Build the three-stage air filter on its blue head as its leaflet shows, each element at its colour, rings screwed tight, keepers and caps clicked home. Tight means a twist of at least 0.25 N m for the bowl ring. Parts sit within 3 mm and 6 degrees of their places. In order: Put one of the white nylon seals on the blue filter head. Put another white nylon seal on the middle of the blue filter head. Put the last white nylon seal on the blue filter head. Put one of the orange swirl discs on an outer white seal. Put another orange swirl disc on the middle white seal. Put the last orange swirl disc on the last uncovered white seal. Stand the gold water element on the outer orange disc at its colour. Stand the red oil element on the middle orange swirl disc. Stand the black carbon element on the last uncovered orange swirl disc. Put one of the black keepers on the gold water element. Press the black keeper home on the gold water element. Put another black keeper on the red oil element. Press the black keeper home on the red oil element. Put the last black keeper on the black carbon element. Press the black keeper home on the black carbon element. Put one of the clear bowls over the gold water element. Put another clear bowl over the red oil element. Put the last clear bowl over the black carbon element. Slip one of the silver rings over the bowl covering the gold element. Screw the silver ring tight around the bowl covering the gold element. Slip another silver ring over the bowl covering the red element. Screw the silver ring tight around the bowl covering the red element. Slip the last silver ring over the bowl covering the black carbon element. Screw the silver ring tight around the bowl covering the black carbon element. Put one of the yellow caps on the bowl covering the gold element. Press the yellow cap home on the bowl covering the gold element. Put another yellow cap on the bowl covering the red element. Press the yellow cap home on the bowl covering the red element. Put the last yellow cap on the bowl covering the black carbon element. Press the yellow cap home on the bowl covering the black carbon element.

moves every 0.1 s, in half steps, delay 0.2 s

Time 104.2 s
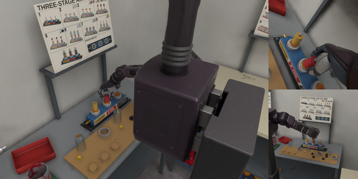C535 R470685494500600500402500520040t513513604i520565606m505565605r491534552l481533547e548620461

Rl501500501
Rr500500502l501500501
Rl500500501
Rr500500502l500500501
Rl500500501
Rl500500501
R499488496l500500502
R499466496
R502446498500502500500
R506432501500506500500
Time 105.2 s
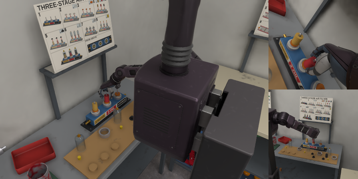C535 R470684493500600500402500520040t513513604i520565606m505565605r492534555l482533549e549620461

R514438502500512500500
R525456504500522500500
R537476506500530500500
R544486509500536500500
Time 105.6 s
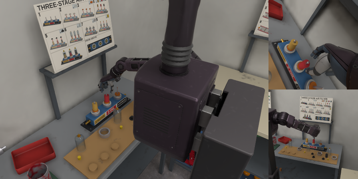C535 R471673494500600500403500524040t513513604i520565606m505565605r492534555l482533550e553615464

R546492510500538500500
R546498510500538500500
R548502510500538500500
R546504508500538500500
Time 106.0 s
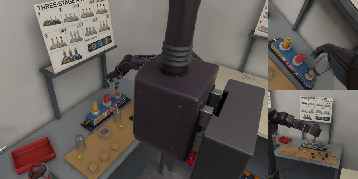C535 R478669496500600500410500544040t513513604i520565606m505565605r492534555l482533550e562611464

R546502510500540500500
R546502510500540500500
R546504510500538500500
R546504508500538500500
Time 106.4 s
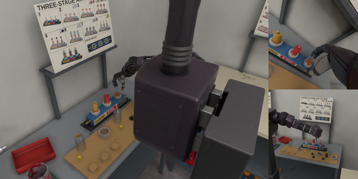C535 R488670498500600500425500566040t513513604i520565606m505565605r492534555l482533550e569609463

R546504510500540500500
R546504510500540498500
R548504510500538498500
R548504510502538500500
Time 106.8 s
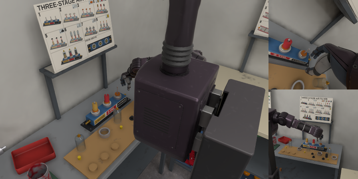C535 R499671501500600500449500586040t513513604i520565606m505565605r492534555l482533550e574608462

R546504510502538500500
R546504510500540498500e508488501
R546504510500540498500
R546504510500540500500
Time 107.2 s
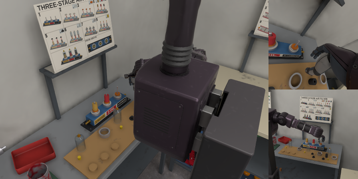C535 R508672503500600500472500596040t513513604i520565606m505565605r492534555l482533550e577606461

R548504510500538500500
R546504510500538500500
R546506510500538498500
R546512510500540498500
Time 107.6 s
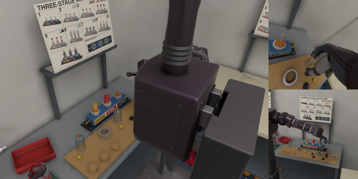C535 R519673506499600500503500600040t513513604i520565606m505565605r492534555l482533550e579604461

R546520510500538498500
R546534510500538500500
R540554507502534500500
R529574505502526500500
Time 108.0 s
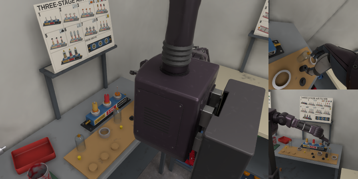C535 R529675508500600500530500595040t513513604i520565606m505565605r492534555l482533550e580605461

R516578501500516498500
R506566499
R500540498
R500516498
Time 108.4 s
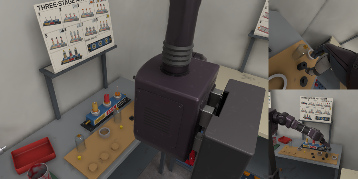C535 R535687510500600500547500588040t513513604i520565606m505565605r492534555l482533550e577615457

hold
hold
hold
hold
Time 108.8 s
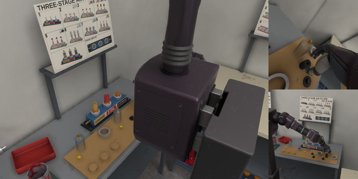C535 R536694510500600499548500588040t513513604i520565606m505565605r492534555l482533550e575618456

R498510498
R498522498
R498530498
R498532498t500505500i500494500m500495500
R498530498
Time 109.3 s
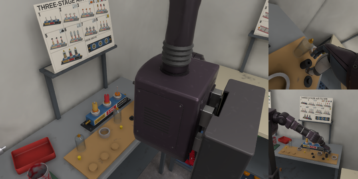C535 R536696510501600499548500588040t513513604i520565606m505565605r492534555l482533550e574620455

R498524498t500505500i500494500m500495500
R500512498t500504500i500493500m500495500
Rt500504500i500494500m500495500
R500500498t500504500i500493500m500495500
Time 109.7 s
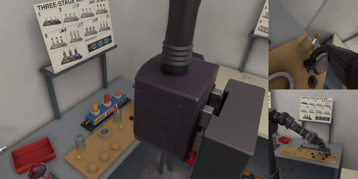C535 R536703510501600499548500588030t513517604i520560606m505561605r492534555l482533550e571624454

Rt500504500i500497500m500495500
Rt500499500i500499499m500495500
Rt500503499i499495498m500499499
Rt500509498i499493498m500497498r500500499l501500499
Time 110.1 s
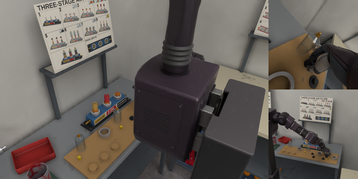C535 R536703510500600500548500588023t513520605i520555606m505556606r492534555l482533550e571625453

Rt501513497i499493499m500497498r500500497l501500498
hold
R500486498m500496499l501500498
R500464498r500500498l500500498
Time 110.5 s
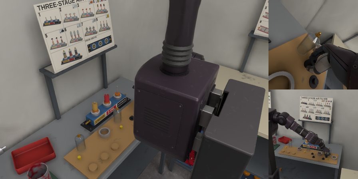C535 R535703510500600500548500588021t512520604i520553606m505554605r492534555l482533549e571625453

R500438498i499493498r500500498
R500418498t501512498m500495498r500500498l500500498e533442525
R490410500500496500500t502513497i498492498m500494498r500500498l500500498
R472416501500490500500t502514496i498492497r500500498
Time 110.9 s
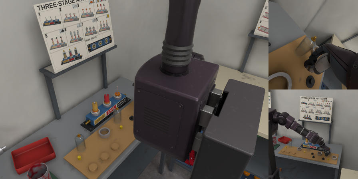C535 R536697510500600500548500588020t513521604i520553606m505555605r492534552l482533547e574621455

R443430501500480500500r500500498l500501498
R415450502500470500500r500501498
R397462503498462500500
R389466504498460500500
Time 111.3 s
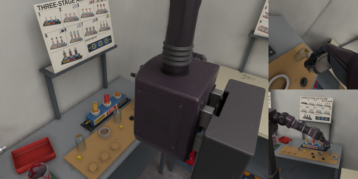C535 R530680510500600500542500591020t513521604i520553606m505554605r492534550l482533545e577611459

R389466504500460500500
R389468504500460502500r500501499l500501499
R393468504500460502500
R399472503500464502500
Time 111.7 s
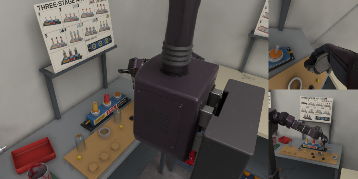C535 R508673512501600499516501599020t513521604i520553606m505554605r492535548l482534544e566615461

R417484502502470500500
R445504499502480500500
R473512498500490502500
R491508497500496502500
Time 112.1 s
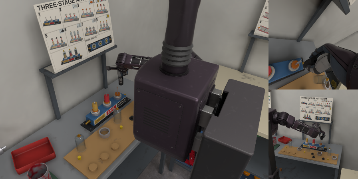C535 R488668513501600499490501600020t513521604i520553606m505554605r492535547l482535543e553618462

hold
hold
hold
hold
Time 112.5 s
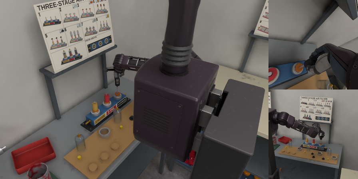C535 R484670513500600500485500599020t513521604i520553606m505554605r492535547l482535543e550619461

R500500498
R498504498
R497506496
R497508496
R499508496
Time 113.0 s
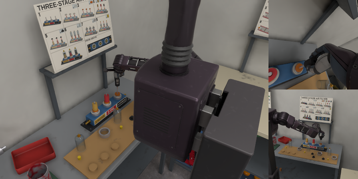C535 R484670513500600500485500599020t513521604i520553606m505554605r492535547l482535543e550619461

R499508496
R500508498
R500508498
R500506498
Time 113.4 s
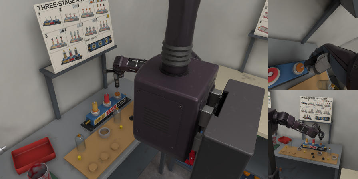C535 R484672513500600500485500599020t513521604i520553606m505554605r492535547l482535543e549620461

R502506498
R502506498
hold
Rt503514497m499494497r499501499
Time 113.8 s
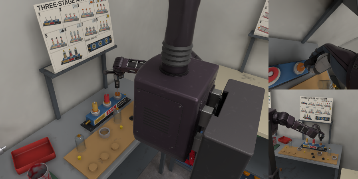C535 R484674513500600500485500599020t513521604i520553606m505554605r492535547l482535543e549620460

R500498498
hold
R500500498
R500512498
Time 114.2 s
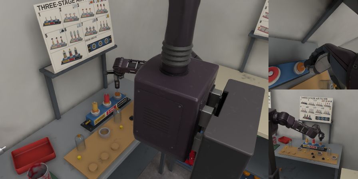C535 R484674513500600500485500599020t514521604i520553606m505554605r491536547l482535543e549621460

R500526498t500514496e495504497
R500536498
R500536498
R502534498
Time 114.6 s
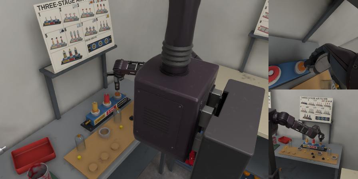C535 R484678513500600500485500599020t514521604i520553605m504554605r491536547l482535543e548621460

R502530498t501511498i499495499m500496499
R502518498t500504500i500498500m500499500
R500506498t500499500i500501500m500501500
Rt500497500i500503500m500503500
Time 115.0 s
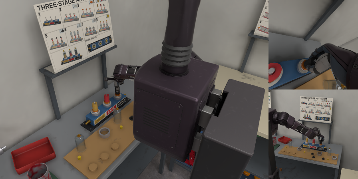C535 R484685513500600500485500599020t513521604i520553606m504554605r491536547l482535543e546624458

R500498498t500495499i500505499m500505499
Rt500491499i500513499m500510500r500499504l501498502
Rt500495500i500510500r500499503l501498503
Rt500498500m501506501r500498506l500499504
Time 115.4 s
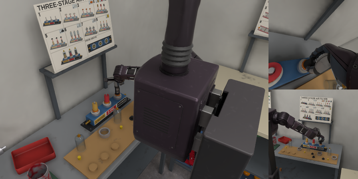C535 R484685513500600500485500599026t513518605i520556606m504557605r491536547l482535543e546624458

Ri500501500r500500503l500499503
Rr500501503
Rr500500502l500500501
Rr500500502l500500501
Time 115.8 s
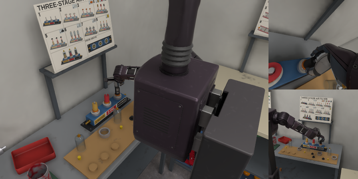C535 R484685513500600500485500599040t513513604i520565605m505565605r491535552l482533547e546624458

Rl501500501
Rr500500501l501500501
Rr500499501l501500501
Rl500500501
R500488498l500500501
R500468498
R501446496
R505430491500498500500
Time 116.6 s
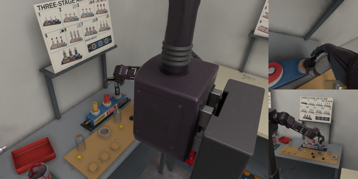C535 R484685513500600500485500599039t513513604i520565605m505565605r491534555l482533549e546624458

R512438478500492500500
R526462459500484500500
R540494438500478500500t499505500i500495500m500495500
R550520423500472500500e583474500
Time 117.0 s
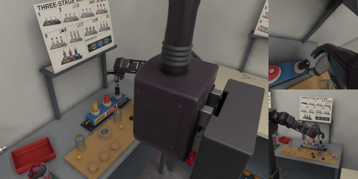C535 R485673511500600500483500599039t513513604i520565605m505565605r491534555l482533550e551620461

R554540414498468498500i500495500m500495500
R554552414498468498500t500501500i499500500m500499500
R551560418498468500500t501505500i500498500m500497499r500500499
R548566421498470500500t500502500i500499500m500499500r500500501
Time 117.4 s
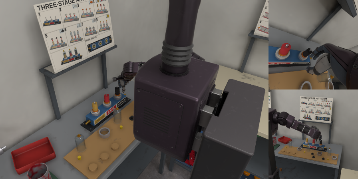C535 R493674500500600501468499595032t512517604i520561605m505561605r491534555l482533550e567615461

R543570430498474500500t500504500i500497500m500497500r501500500
R537576441498478500500t500499500i500500501m500501500r500500501
R526572459500484500500t500499500i500501500m500501500
R512558476500492500500i500501500m500501500
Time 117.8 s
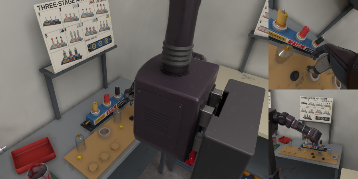C535 R504688482500600500447500585026t513520604i520559605m505559605r492534555l482533550e577614457

R504538489
R501518496
hold
hold
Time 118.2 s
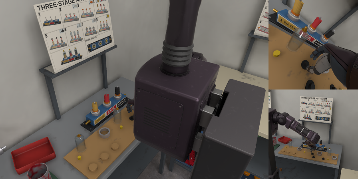C535 R507700476500600500441500580027t512519604i520559605m505559605r492534556l482533550e579620453

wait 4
R498498500
hold
hold
R498500498
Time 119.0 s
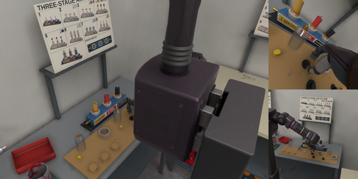C535 R508701476500600500441500581027t512519604i520559605m505559605r492534556l482533550e579620453

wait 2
R498510498
R498522498t500506500i500495500m500495500
R500528498t500510500
R500524498t500504500i500495500m500495500
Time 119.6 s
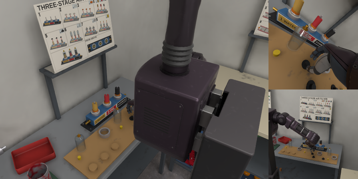C535 R507701476500600500441500581027t512519604i520559605m505559605r492534556l482533550e578621453

R500514498t500504500i500494500m500495500
Rt500499500i500499500m500499500
Rt501505499i500498499m500498499r500500498l500500499
Rt500503500i500498500m500497500r500500499l500500501
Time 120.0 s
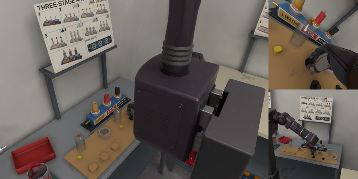C535 R507706476500600500441500581015t512526604i520553606m505553605r492534556l482533550e577624451

Rt500503499i500497499m500498499l500501500
Rt500505499i499495499m500497499r500500498l500501498
Ri499496499l501500498
Rt501506498m500497499r500500498l501500498
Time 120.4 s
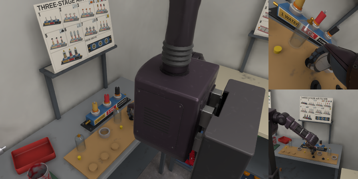C535 R507706476500600500441500581011t513527604i520551605m505551605r492534555l482533550e577624451

Rr500500498l501500498
R498488498r500500498
R498466498i500496499r500500498l500500498
R500442500e513456526
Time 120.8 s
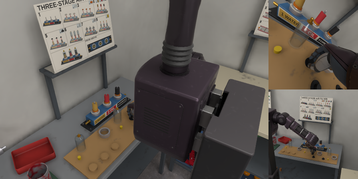C535 R507706476500600500441500581010t513528604i520551605m505551605r492534552l482533547e577624451

R500420500
R489410498500498500500r500501499l500501499
R475410498500496500500
R453420496500494500500
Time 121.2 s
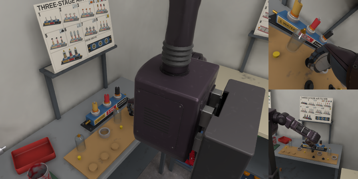C535 R507696476500600500441500581010t513528604i520550605m505551605r492534551l482533546e579616455

R426432496500492498500
R404448494500488498500r500501499l500500499
R391464494498486500500
R387474493500486500500
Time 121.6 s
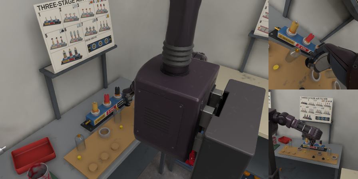C535 R499679476500600500438500578010t513528604i520550605m505551605r492535550l482534545e577611459

R383476493500486500500
R385478493500486502500
R391484494500486502500e406518496
R414494494502488502500
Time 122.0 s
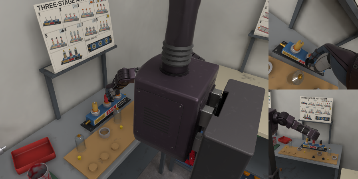C535 R476673475501600499430501572010t513528604i520550605m505551605r492535549l482534544e560620459

R439506496
R467510495500496500500
R487506496
hold
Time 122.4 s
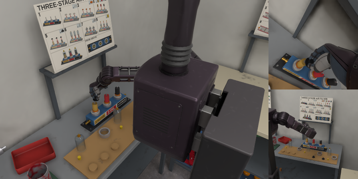C535 R457672475500600500425500566010t513528604i520550605m505551605r492535549l482534544e543624458

hold
hold
hold
hold
hold
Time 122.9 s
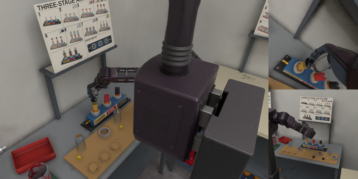C535 R456672475500600499424501565010t513528604i520550605m505551605r492535549l482534544e541624457

R502498498
hold
hold
R502500498
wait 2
R500500498
R500504498
R499508496
R499510496
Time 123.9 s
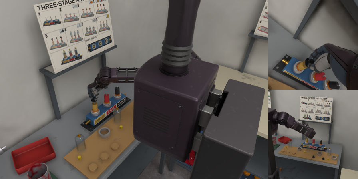C535 R456673475500600499424501565010t513528604i520550605m505551605r492535549l482534544e542624457

R500510498
R500508498
R500508498
R502506498
